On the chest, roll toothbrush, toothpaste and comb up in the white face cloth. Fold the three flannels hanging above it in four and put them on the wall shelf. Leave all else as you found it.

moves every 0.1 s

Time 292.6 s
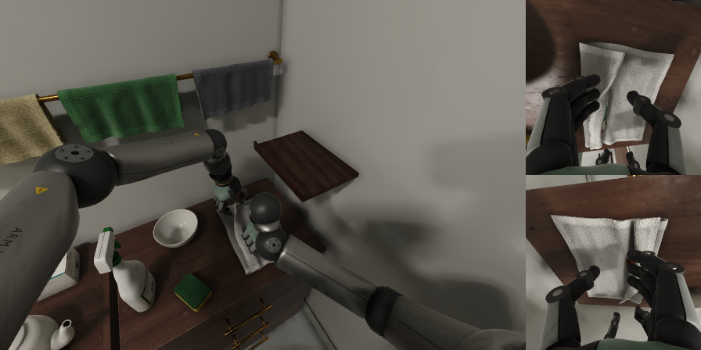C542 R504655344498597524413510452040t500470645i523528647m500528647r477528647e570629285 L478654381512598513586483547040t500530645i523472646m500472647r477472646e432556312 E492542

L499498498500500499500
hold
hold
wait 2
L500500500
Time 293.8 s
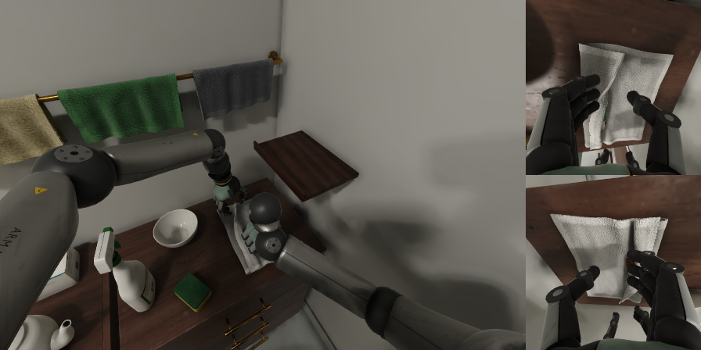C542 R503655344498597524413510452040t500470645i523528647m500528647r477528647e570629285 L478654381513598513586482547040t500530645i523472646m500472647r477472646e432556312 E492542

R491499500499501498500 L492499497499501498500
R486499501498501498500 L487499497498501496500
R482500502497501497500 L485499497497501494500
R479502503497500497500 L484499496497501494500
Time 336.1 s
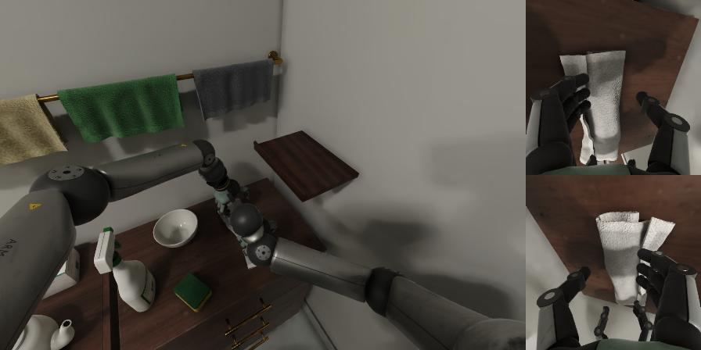C542 R502658347514592536417531454069t500456645i523543646m500543646r477543647e571624293 L479660386524595521583469545069t500544645i523457647m500457647r477458647e426565310 E492542

R501509500 L501509500501500498500
R497507497500500499500 L496507497501500499500
R493505494 L492504494
R489503493 L490502492
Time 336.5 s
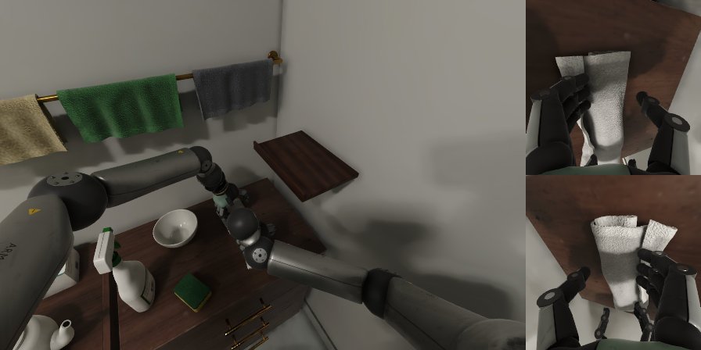C542 R501662347517592535417533454069t500456645i523543646m500543646r477543647e569624293 L478664385526594523583466545069t500544645i523457647m500457647r477457647e423568309 E492542

R488503493 L490502492
R489502493 L489502493
R490501493499500501500 L490501494
R490501493 L490500493499500501500
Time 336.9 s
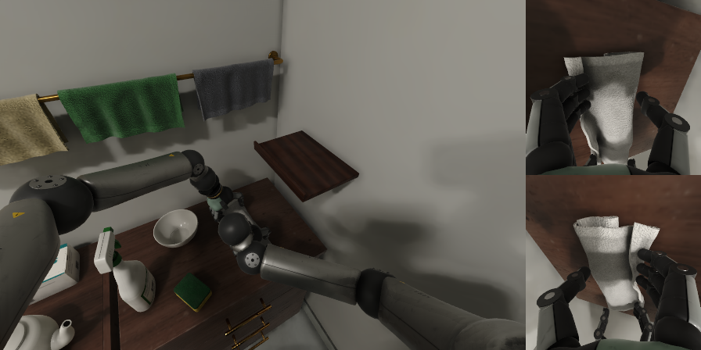C542 R496663344516592535417532454069t500456645i523543646m500543646r477543647e566625293 L474665383526594523583466545069t500544645i523457647m500457647r477458647e418568307 E492542

R490501493500500501500 L491500493
R494500496500500501500
L499499498
hold
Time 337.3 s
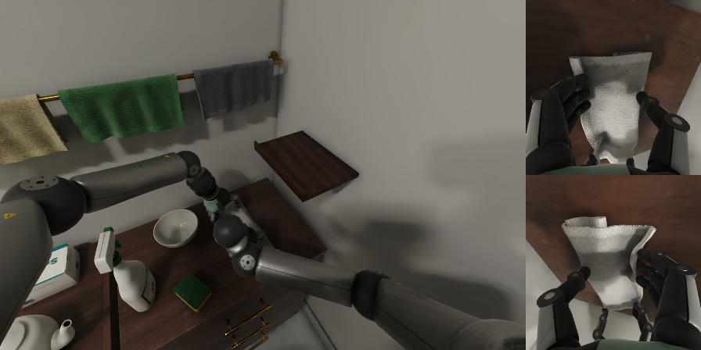C542 R493664343515593534417531454069t500456645i523543646m500543646r477543647e564625292 L471665381525594522583467545069t500544645i523457647m500457647r477457647e416568307 E492542

hold
R496498495500500501500 L498498497500500501500t500502500i500499500m500498500r500498500
R492497491500500502500 L496497494499500502500t500505500i500495500m500495500r500495500
R491497490500500503500 L495497493499500502500t500509500i500492500m500492500r500492500
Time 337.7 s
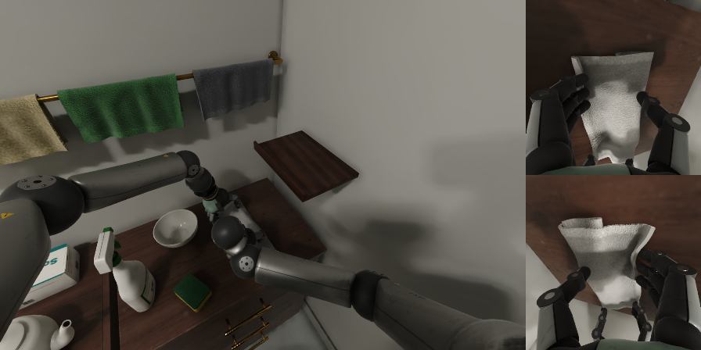C542 R491663341514593534416530454069t500456645i523543646m500543646r477543647e563625292 L470665380524595521583469546072t500545645i523456647m500456647r477456647e415567307 E492542

R492496490500499503500 L496496494499500502500t500509500i500491500m500491500r500491500
R496493490499498504500 L498493494498500503500m500494500
R500490491499497506500e505504494 L501488494498500504500
R502488491499497507500 L503486494499500504500
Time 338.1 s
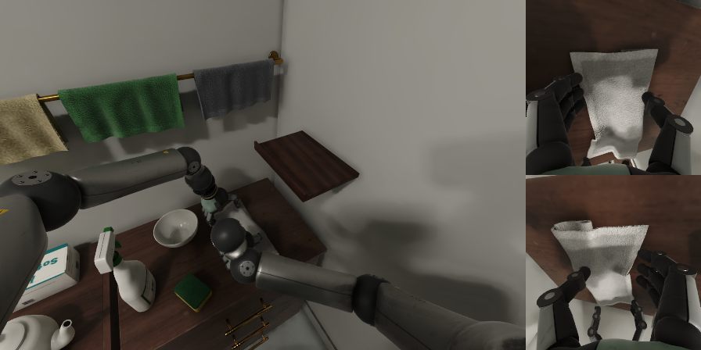C542 R489661337507594534416524451069t500456645i523543646m500543646r477543647e565626290 L469662378520596519585473546088t500553645i523447647m500448647r477447647e416564307 E492542

R502487490499497507500 L503485495499500503500
R502488490498497507500 L502486494498500503500
R502489491498497507500 L503486494498500503500
R503492490499496507500 L508489493498500503500
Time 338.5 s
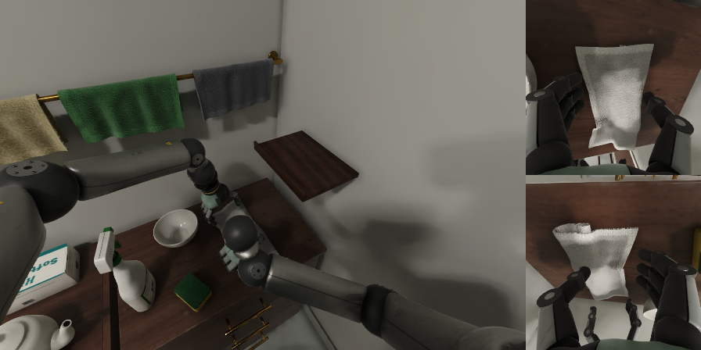C542 R489656334496595531416514447069t500456645i523543646m500543646r477543647e567629285 L470657376516597517586478547089t500554645i523447647m500447647r477447647e417560308 E492542

R505496490499496506500 L514493491498500502500
R506498490499497506500 L517494491498500502500
R506498490499497506500 L517495491498500502500
R506498489500496506500 L517495490499500502500
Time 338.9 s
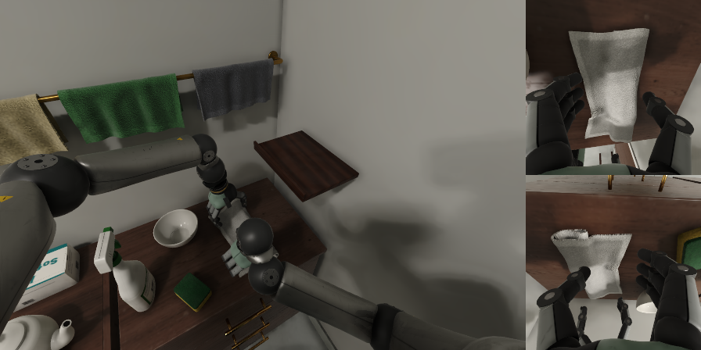C542 R491654329484594529419503442069t500456645i523543646m500543646r477543647e570634276 L476654373512598514586482547089t500554645i523447647m500447647r477447647e421559310 E492542

R506499489500496506500 L516495490499500502500
R505499490499497506500 L516494490498500502500
R505498490499497505500e497507479 L515495491498500502500
R504499492500498504500e498505484 L515499492498500502500
